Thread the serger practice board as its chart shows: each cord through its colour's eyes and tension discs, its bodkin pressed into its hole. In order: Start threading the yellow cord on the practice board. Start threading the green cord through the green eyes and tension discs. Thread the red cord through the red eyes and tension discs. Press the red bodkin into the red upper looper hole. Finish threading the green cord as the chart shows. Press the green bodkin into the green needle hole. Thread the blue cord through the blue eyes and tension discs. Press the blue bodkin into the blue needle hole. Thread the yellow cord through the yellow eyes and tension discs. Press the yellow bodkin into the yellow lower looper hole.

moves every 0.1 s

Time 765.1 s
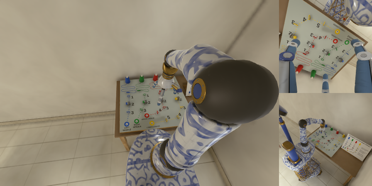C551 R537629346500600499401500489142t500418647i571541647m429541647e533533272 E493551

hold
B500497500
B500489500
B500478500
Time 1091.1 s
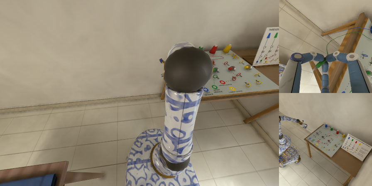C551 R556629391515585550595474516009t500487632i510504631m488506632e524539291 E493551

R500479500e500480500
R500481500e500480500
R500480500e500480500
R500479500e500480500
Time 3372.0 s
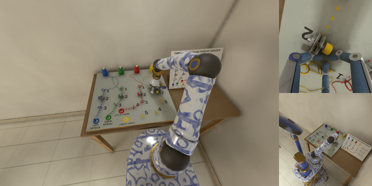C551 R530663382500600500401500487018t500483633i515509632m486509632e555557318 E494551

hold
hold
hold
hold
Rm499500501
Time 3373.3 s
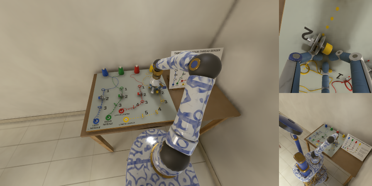C551 R530663382500600500401500487018t500483633i515509632m485509633e555556318 E494551

R500499500
R500499500
hold
R500499500
hold
R500498500
hold
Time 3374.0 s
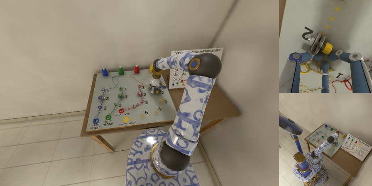C551 R530662382500600500401500487018t500483633i515509632m485509633e554556318 E494551

hold
R500499500
hold
R500499500
hold
R500499500
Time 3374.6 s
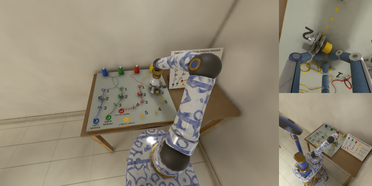C551 R530662382500600500401500487018t500483633i515509632m485509633e554556318 E494551

hold
R500499500
R500499500
R500499500
R500499500
R500499500
R500499500
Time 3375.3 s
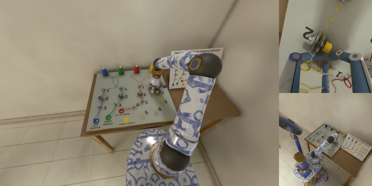C551 R530661382500600500401500487018t500483633i515509632m485509633e554556317 E494551

R500499500
R500499500
R500499500
R500499500
hold
R500499500t500498500i502501501m499501500
R500496500
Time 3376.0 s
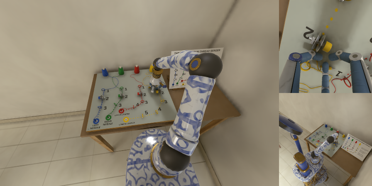C551 R530661382500600500401500487019t500483633i515509632m485509633e554556317 E494551

R500493500i502501500
R500492499i501500500
R500493500
R501492500
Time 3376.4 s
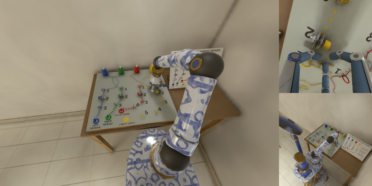C551 R530658382500600500401500487022t500481633i517510633m484509633e554554316 E494551

R501493500
R500496500
hold
hold
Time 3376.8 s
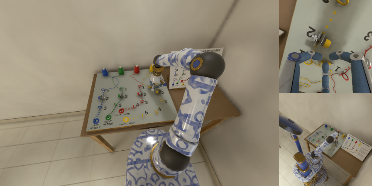C551 R530656382500600500401500487022t500481633i517509633m484509633e554554315 E494551

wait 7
R500499500
hold
R499499500500497500500t500504500i496498500m503498499
R496497501500490499500t500502499i497498498m503498498
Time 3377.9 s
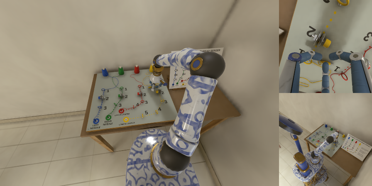C551 R530655382500600500401500483019t500483633i515509633m485509633e554554315 E494551

R494496502501484499500t500502500i499499500m502499500
R493498503501482499500t500501499i499499499m501499499
R493500503500482499500t500502499i497499499m503498499
R492500503500481499500t500499500i500501500m500499500
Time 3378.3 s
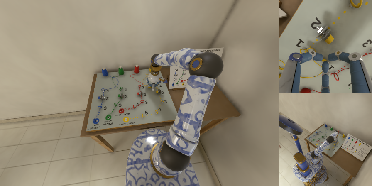C551 R527655383502600500410502457014t500485632i513507632m488507632e554555316 E494551

R492500502500481499500t500501500i498499499m503498499
R493501502500482499500t500500501i500500501m500500501
R493501503500482499500t500501500i499499500m501500500
R493501503501482499500t500502499i498498499m502499499
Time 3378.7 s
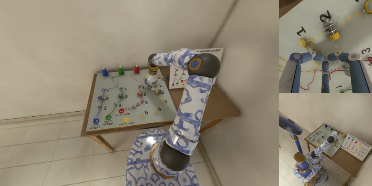C551 R524655385503600501425503434013t500485632i512507632m488507632e554557318 E494551

R492501502500482499500t500501501i500500501m499501501
R492501502500481498500t500500501m499501501
R492501503500481498500i501501501
R492501503500482499500
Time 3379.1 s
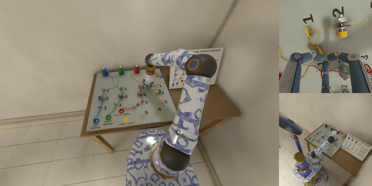C551 R520656386505600502447504415013t500485633i512507633m488507633e554558321 E494551

R493502503500482499500
R494502502500482499500e503507506
R493501502499482499500
R493502503499482499500
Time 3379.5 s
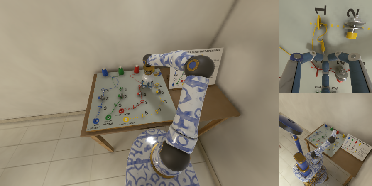C551 R517656387506600502473503404013t500485633i513507633m488507633e554561323 E494551

R494501503500485499500
R497501501500492499500
hold
hold
hold
